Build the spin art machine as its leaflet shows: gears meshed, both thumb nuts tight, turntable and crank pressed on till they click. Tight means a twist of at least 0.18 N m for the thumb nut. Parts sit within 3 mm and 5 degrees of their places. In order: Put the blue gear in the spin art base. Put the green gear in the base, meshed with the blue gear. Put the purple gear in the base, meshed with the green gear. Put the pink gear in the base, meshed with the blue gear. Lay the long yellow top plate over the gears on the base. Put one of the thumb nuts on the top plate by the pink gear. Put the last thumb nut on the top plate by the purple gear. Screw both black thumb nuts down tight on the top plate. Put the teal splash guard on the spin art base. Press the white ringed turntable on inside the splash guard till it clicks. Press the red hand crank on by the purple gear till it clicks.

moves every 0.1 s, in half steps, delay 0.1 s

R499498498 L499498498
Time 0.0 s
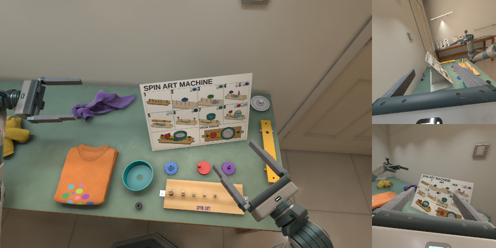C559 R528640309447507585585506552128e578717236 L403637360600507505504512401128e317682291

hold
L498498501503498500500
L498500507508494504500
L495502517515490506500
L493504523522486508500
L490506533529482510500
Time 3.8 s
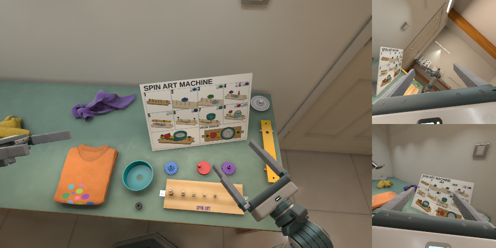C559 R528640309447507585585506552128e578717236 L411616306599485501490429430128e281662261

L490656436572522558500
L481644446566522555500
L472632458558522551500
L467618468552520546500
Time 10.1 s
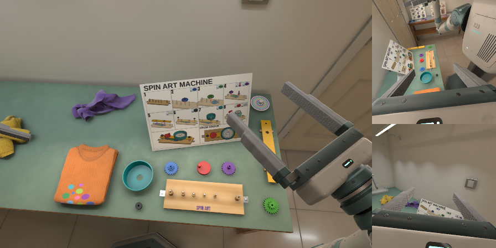C559 R528576309448507585585506552128e578653236 L401605289581557490488500401128e277595255

B510500464
B514500453
B516500444
B519500435
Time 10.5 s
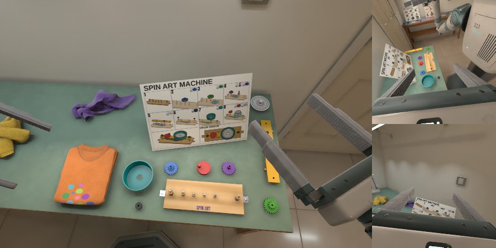C559 R540576301458507590591506542128e581653225 L411605297580557481477500403128e283595273

B521500428
B522499423
B523499420
R500498497 B523499419
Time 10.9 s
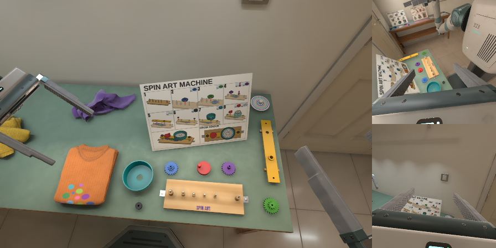C559 R557576287475507597597506525128e583653203 L429605307575557467460500409128e301595310

B523499419
B522499422
B521499427
B519500434
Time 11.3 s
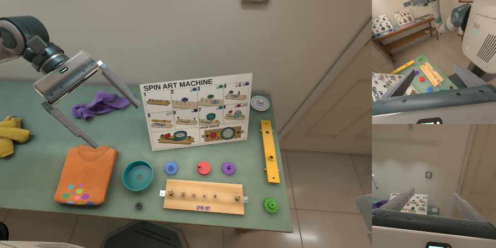C559 R576576262501507600600506499128e580653177 L457605314564557448437499422128e331595347

B516500442
B513500451
B510500462
B508500474
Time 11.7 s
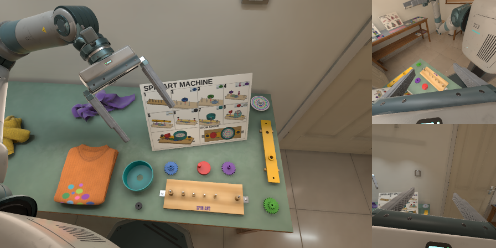C559 R584576245517507598598506483128e573653159 L475605315554557439426499433128e357595369

L496498498 B504500487
hold
hold
hold
